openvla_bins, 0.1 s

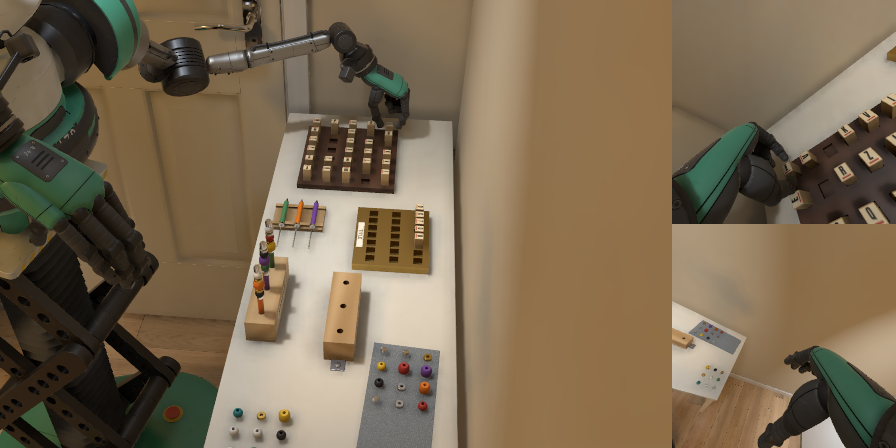R -253 25 812, 0 75 67, 95 21 -23, 96, tips 15 -12 123, 21 106 124, 4 106 125, -13 107 122, -28 104 102. L 117 -221 1742, 1 75 66, -100 -5 8, 12, tips 15 -28 124, 15 -67 126, 6 -43 74, -10 -40 66, -22 -39 60. Base. Camera 1036, 0 -75 -66

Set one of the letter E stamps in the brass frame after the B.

128 128 128 128 128 128 255 128 128 128 128 128 128 128 128 128 128 128 128 128 128 128 128 128 128 128 128 128 30 128 126 128 129 130 128 128 128 128 128 128 128 128 128 128 128 128 128
